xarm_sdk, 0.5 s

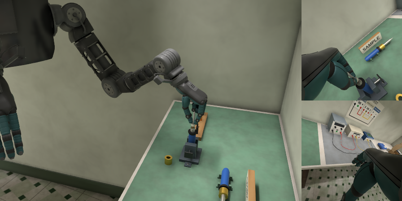R 606 -84 287, 0 0 -100, 100 0 0, 96, tips 15 -12 123, 21 106 124, 4 106 125, -13 107 122. L 580 472 151, 4 2 -100, -84 -54 -4, 0, tips 15 -38 124, 17 -54 125, 7 -45 63, -10 -43 55. Base. Camera 1217 -104 633, -76 48 -43, 53 85 0
right.set_servo_cartesian([605.8, -83.8, 287.0, 180.0, 0.0, 90.0])
right.set_gripper_position(850)
right.move_thumb(14.9, -12.0, 123.1)
right.move_index(21.1, 105.6, 124.2)
right.move_middle(3.9, 106.3, 125.3)
right.move_ring(-12.5, 106.7, 121.6)
left.set_servo_cartesian([580.1, 472.3, 150.9, -177.4, 0.0, -57.2])
left.set_gripper_position(0)
left.move_thumb(14.9, -37.9, 123.9)
left.move_index(16.6, -54.0, 125.2)
left.move_middle(6.5, -44.8, 62.9)
left.move_ring(-9.9, -43.4, 55.5)
base.move(0.0, 0.0, 0.0)

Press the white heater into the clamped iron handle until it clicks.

right.set_servo_cartesian([605.1, -84.4, 286.5, 180.0, 0.0, 90.0])
left.set_servo_cartesian([574.2, 469.4, 131.5, -177.7, -0.3, -57.3])
left.move_thumb(15.8, -44.7, 121.1)
left.move_index(17.8, -46.4, 122.5)
left.move_middle(6.5, -44.7, 63.5)
left.move_ring(-9.9, -43.5, 55.5)
base.move(0.1, 0.0, 0.0)
